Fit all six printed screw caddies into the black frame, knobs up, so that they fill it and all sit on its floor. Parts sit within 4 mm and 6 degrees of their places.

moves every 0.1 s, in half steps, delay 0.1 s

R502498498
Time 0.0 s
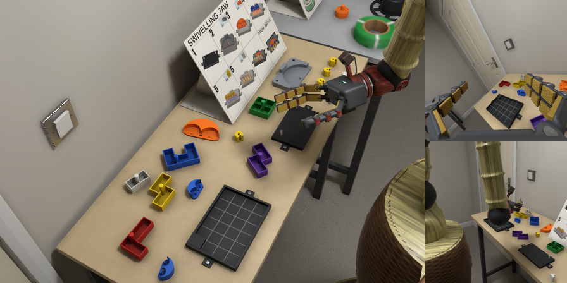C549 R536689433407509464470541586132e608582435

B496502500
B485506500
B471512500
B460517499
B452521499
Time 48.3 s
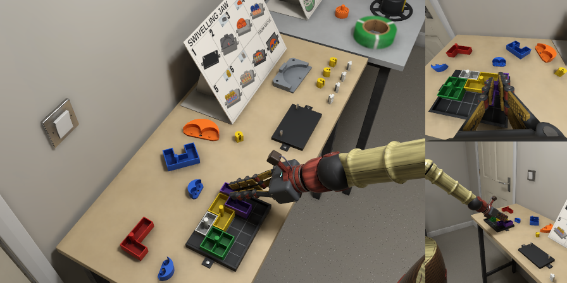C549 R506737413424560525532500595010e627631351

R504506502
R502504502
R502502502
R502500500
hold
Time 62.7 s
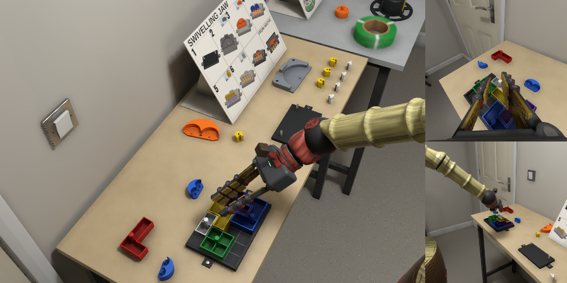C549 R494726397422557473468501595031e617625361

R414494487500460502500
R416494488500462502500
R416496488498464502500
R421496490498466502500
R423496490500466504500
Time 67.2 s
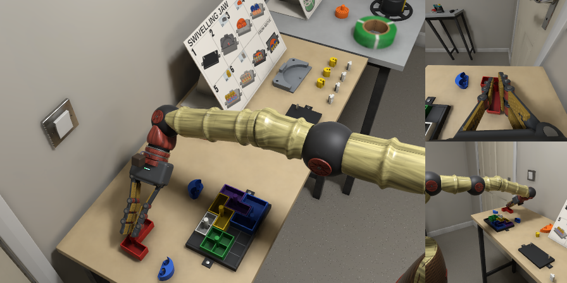C549 R439739389466556425409501542011e553672392

hold
hold
hold
hold
R504484500
R504468500
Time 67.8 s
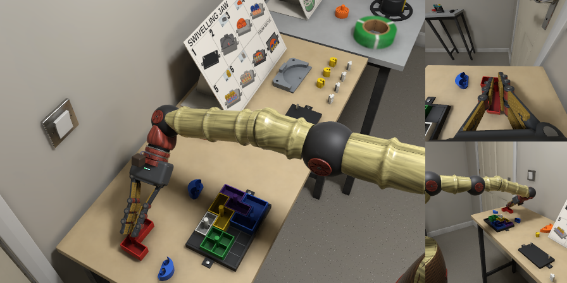C549 R439739389466556425409501542010e553672392

R506444499500502500500
R510432497500504500500
R518434496500512500500
R527448493500522500500
R535458492500530500500
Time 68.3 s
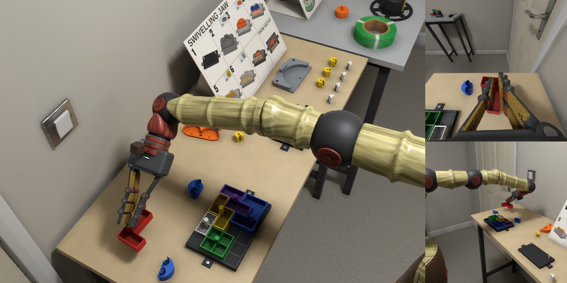C549 R441727389462556426411501546010e557661390

R539468492500538500500
R543480492500544500500
R543490492500548500500
R542494494502552500500
R540496494502554498500
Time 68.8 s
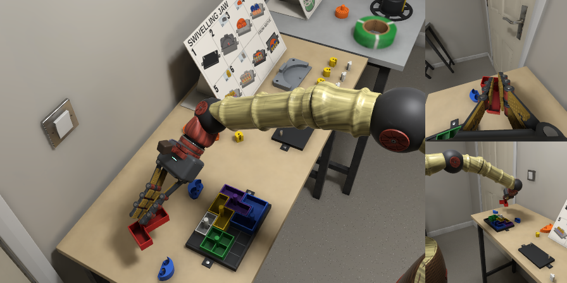C549 R451720387437555445435500576010e578638378

R540494496500554498500
R538494498500552500500
R536494500502552500500
R534494499502552500500
R534494499502552500500
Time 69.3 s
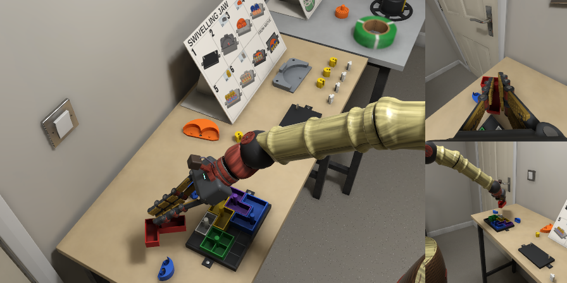C549 R461720386418555483480500598010e599627361

R532494499500546498500
R528494499500536500500e529502471
R520494500500526500500e516502480
R516498498500520498500
R510494499500514500500
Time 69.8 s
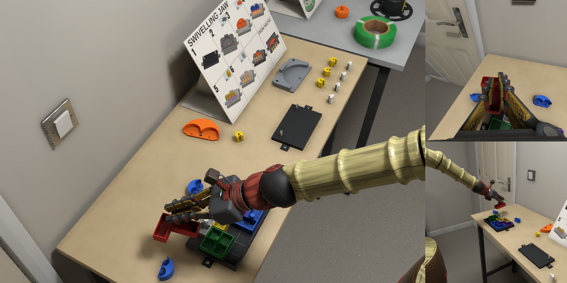C549 R469720386418556515518500598010e612628351

R510492497500508500500
R514498497500510500500
R514500499500514500500e511520491
R520496498500522500500e507502489
R524492500502530502500
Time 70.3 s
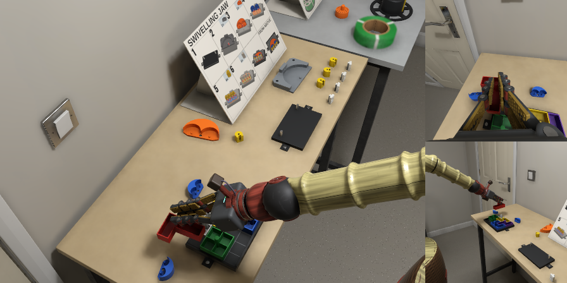C549 R472720386421557524530500596010e618634348

R532496499502536502500
R542496498500544500500
R550496495500552500500
R552498495500556500500
R554500495502556500500
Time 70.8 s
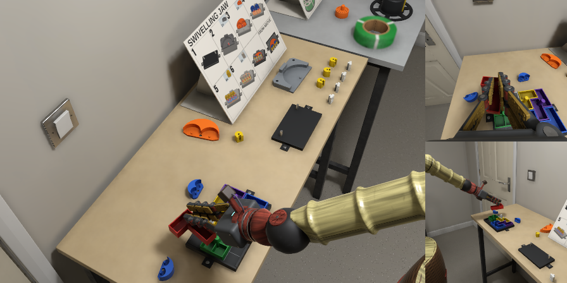C549 R481719385435555551562501578010e619633344

R554500495502556498500
R554500495500556498500
R552500495500556500500
R550500495500556500500
R546500493500556498500
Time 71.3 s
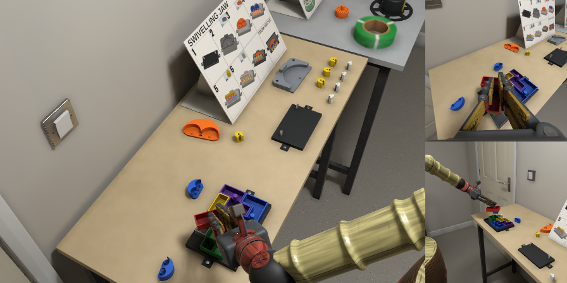C549 R495720384468555577593501538010e610634340

R542500494500556498500
R536500496500556498500
R528504499500554498500
R518512500500552498500
R512524501500542500500
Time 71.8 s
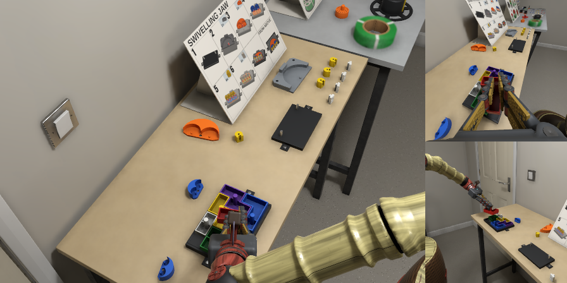C549 R504720382510555583599500488010e592639337

R506538501498528500500
R506540501498516500500
R504530500
R504518500
Re463464496
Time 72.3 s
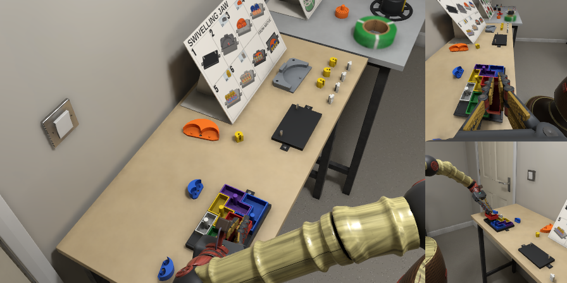C549 R505729383530555578593499464010e579646338

Re465462495
Re465462495
Re463460496
hold
Re465462495
R502498500
Re463462496
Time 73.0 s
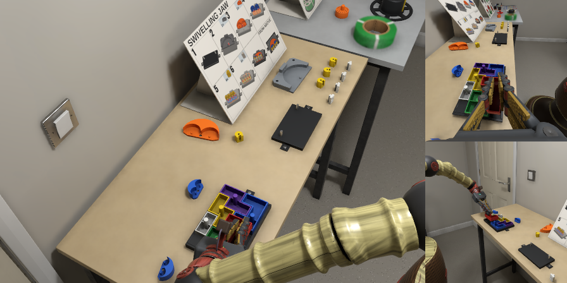C549 R505730383530555578593500465010e579646338

hold
Re465462495
Re465462495
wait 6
R504498498500502502500
R506500495500502504500
R506500495500500504500
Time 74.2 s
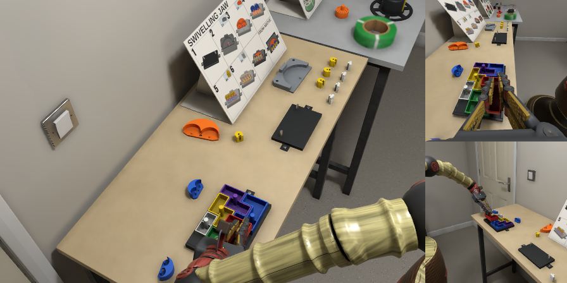C549 R505731382530556578593500464010e579647338

R506500495498500504500
R504500498
R502502500
R502502500
R504502500
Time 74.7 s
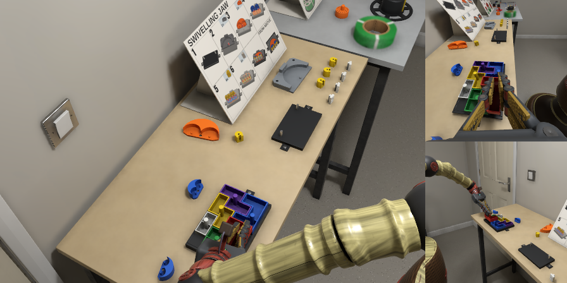C549 R506732382529557577593502464010e580647338

R504504502
R504504502
R502506502
R502506500
R502506500
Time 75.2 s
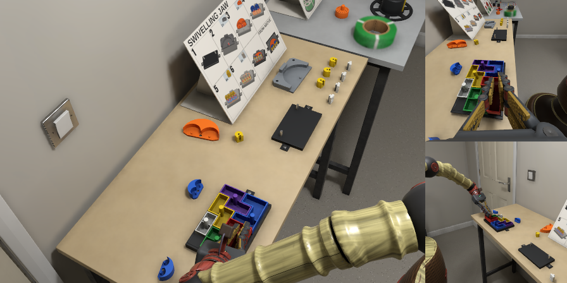C549 R506735382529557577593502464010e579647338

R502506500
R504506500
R504506500
R502506500
R502504500
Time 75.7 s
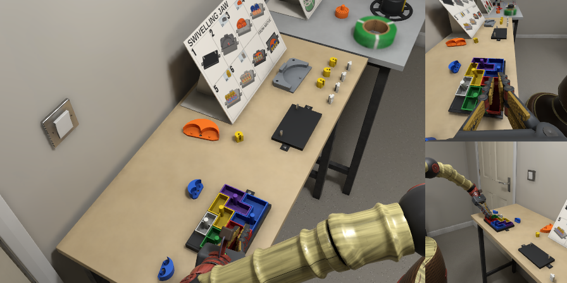C549 R506737382529557577593502464010e578649337

R504504502
R504502502
R504500500
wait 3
R502500500500500500513
hold
hold
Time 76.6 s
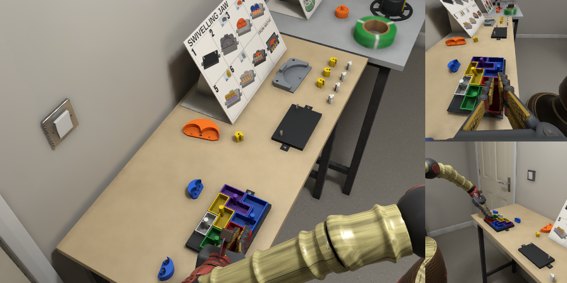C549 R506739382529556577593502464010e577650337

hold
hold
hold
hold
hold
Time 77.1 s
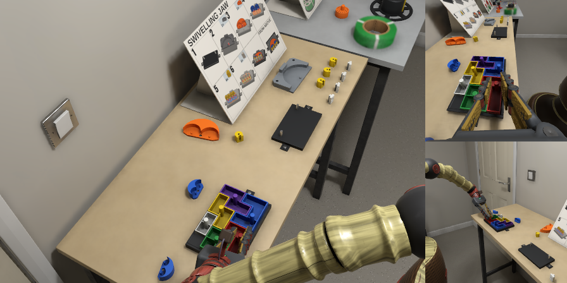C549 R505739382529557577593502464023e577650337

hold
hold
R504484500
R504468500
R502446500
R504432498500500500540
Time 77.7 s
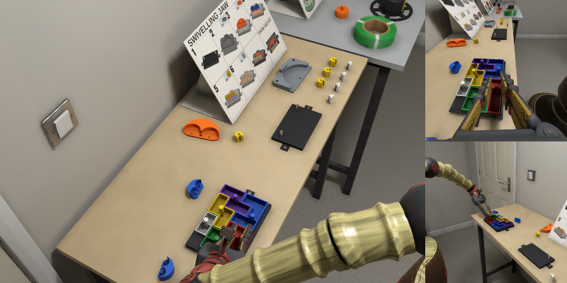C549 R506735382529557577593502464023e578648337

R507424493500500500540
R511424485500500500540
R517432468500500500540e515480490
R523444453502502500540e517484484
R529464447502502500533e512490483
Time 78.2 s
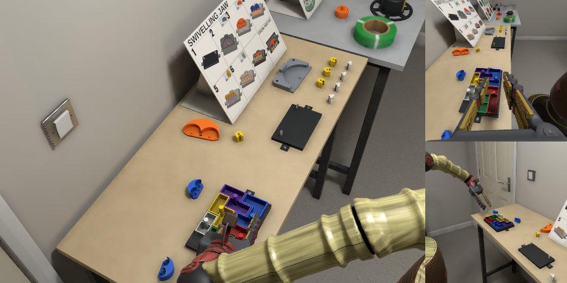C549 R508717377528557577593502464041e585639337

R527484449e508496483
R522498462e501504486
R516500476e497504490
R509498491e494504497
Re492504499
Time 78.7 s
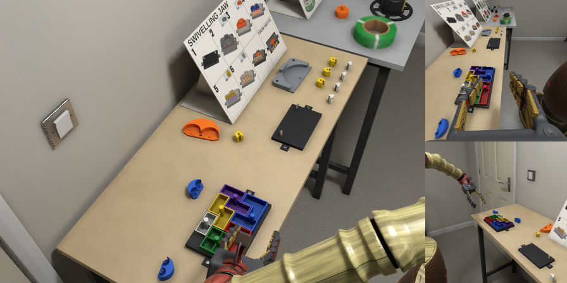C549 R513714366529556578593502464069e589637333

R502496500
hold
hold
R504496500
hold
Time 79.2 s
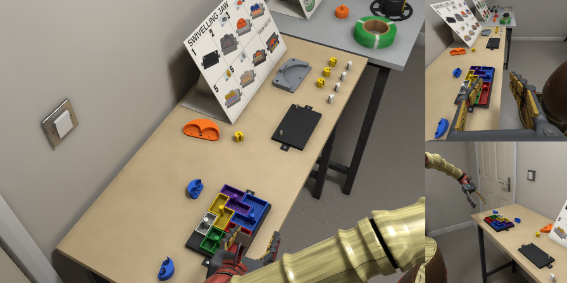C549 R513714366529556577593502464069e589637333

hold
hold
hold
hold
hold
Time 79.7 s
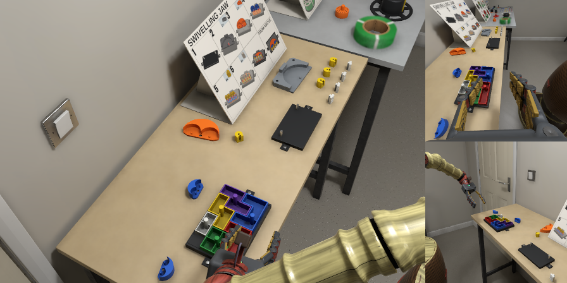C549 R513714366529556577593502464069e589637333

done
